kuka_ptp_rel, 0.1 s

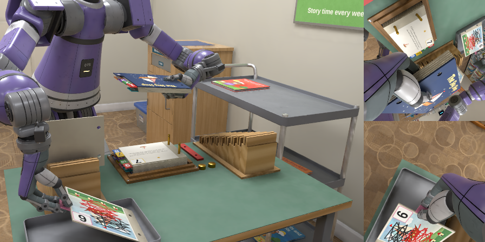R joints 73 43 -30 50 54 -91 111, 579 -420 112, 33 59 -74, -36 -64 -67, 0, tips 15 40 124, 20 53 126, 4 54 125, -13 49 121. L joints 39 54 -23 112 122 -74 107, 365 93 269, -18 -94 28, 6 27 96, 12, tips 16 -34 124, 21 -62 125, 4 -61 124, -13 -59 121. Torso joints 457. Base. Camera 1222 -773 538, -64 71 -31, 73 68 4

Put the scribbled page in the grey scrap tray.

L: GRIP(0.0)
